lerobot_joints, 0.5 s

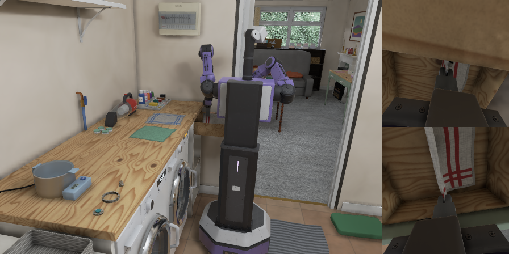R joints 127 -14 43 93 -26 -52 -10, 411 71 847, 0 0 -100, 100 5 0, 3. L joints 148 11 -7 125 -7 -26 100, 401 307 849, 0 0 -100, 100 4 0, 2. Torso joints 716. Base. Camera -1744 -109 1509, 91 24 -33, 26 -97 1
{"right_j1.pos": 126.8, "right_j2.pos": -14.4, "right_j3.pos": 43.4, "right_j4.pos": 93.3, "right_j5.pos": -25.5, "right_j6.pos": -51.8, "right_j7.pos": -10.4, "right_grip.pos": 3, "left_j1.pos": 147.8, "left_j2.pos": 10.6, "left_j3.pos": -6.8, "left_j4.pos": 124.8, "left_j5.pos": -7.2, "left_j6.pos": -25.8, "left_j7.pos": 100.4, "left_grip.pos": 3, "t1.pos": 715.6, "forward.pos": 0.0, "left.pos": 0.0, "turn_left.pos": 0.0}

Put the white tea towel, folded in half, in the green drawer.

{"right_j1.pos": 123.5, "right_j2.pos": -14.6, "right_j3.pos": 44.4, "right_j4.pos": 97.5, "right_j5.pos": -35.3, "right_j6.pos": -47.6, "right_j7.pos": -2.6, "right_grip.pos": 3, "left_j1.pos": 143.9, "left_j2.pos": 10.1, "left_j3.pos": -7.8, "left_j4.pos": 128.9, "left_j5.pos": -10.2, "left_j6.pos": -16.4, "left_j7.pos": 98.4, "left_grip.pos": 4, "t1.pos": 715.7, "forward.pos": -0.1, "left.pos": 0.0, "turn_left.pos": 0.0}
